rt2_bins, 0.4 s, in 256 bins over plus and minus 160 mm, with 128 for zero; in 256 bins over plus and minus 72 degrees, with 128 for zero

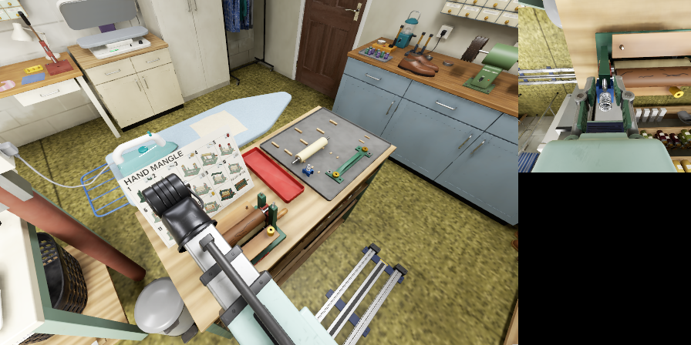R 17 524 199, 0 0 -100, 100 2 0, 30. Base. Head 50 50. Camera 4 229 778, 41 49 -77, 77 -64 0

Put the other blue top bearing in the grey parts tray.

0 153 128 165 128 128 128 230 128 128 128 128 128
